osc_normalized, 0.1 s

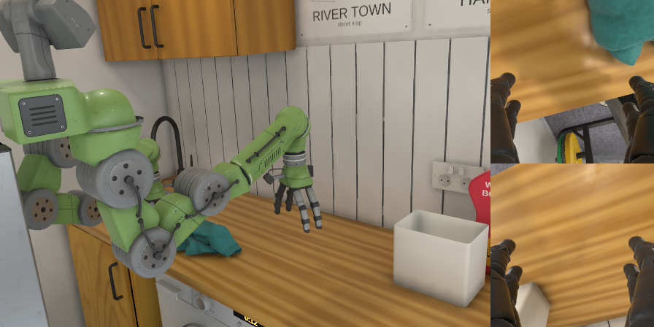R 563 -181 1102, 0 0 -100, 21 98 0, 126, tips 18 -74 147, 18 74 147, -18 74 147, -18 -74 147. L 399 344 988, 0 1 -100, -22 -98 -1, 126, tips 18 74 147, 18 -74 147, -18 -74 147, -18 74 147. Base. Camera -204 -991 1567, 58 77 -27, 79 -61 -8

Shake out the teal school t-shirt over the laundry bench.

[0.000, 0.000, 0.000, 0.000, 0.000, 0.000, -1.00, 0.000, 0.000, 0.000, 0.000, 0.000, 0.000, 0.000, 0.000, 0.000, 0.000, 0.000, 0.000, 0.000, 0.000, 0.000, 0.000, 0.000, 0.000, -1.00, 0.000, 0.000, 0.000, 0.000, 0.000, 0.000, 0.000, 0.000, 0.000, 0.000, 0.000, 0.000, 0.016, 0.024, 0.013]
